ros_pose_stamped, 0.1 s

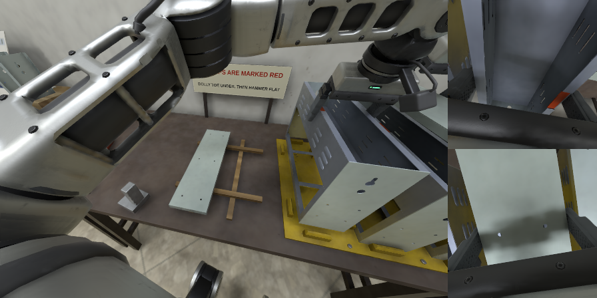R 602 -232 277, 33 7 -94, 21 -98 0, 108. L 515 -89 237, 34 7 -94, -20 98 0, 100. Base. Camera 117 33 421, 68 29 -67, 40 -92 0
right_pose: {position: {x: 0.6016, y: -0.2319, z: 0.2768}, orientation: {x: -0.980, y: -0.104, z: -0.170, w: 0.016}}
right_gripper: {position: 0.1081}
left_pose: {position: {x: 0.5149, y: -0.0891, z: 0.2372}, orientation: {x: -0.100, y: 0.980, z: 0.017, w: 0.174}}
left_gripper: {position: 0.0998}
base: {forward: 0.0000, left: 0.0000, turn_left: 0.000}

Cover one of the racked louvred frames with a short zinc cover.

right_pose: {position: {x: 0.6009, y: -0.2318, z: 0.2781}, orientation: {x: -0.980, y: -0.104, z: -0.170, w: 0.016}}
right_gripper: {position: 0.0979}
left_pose: {position: {x: 0.5130, y: -0.0889, z: 0.2296}, orientation: {x: -0.104, y: 0.979, z: 0.018, w: 0.173}}
left_gripper: {position: 0.0897}
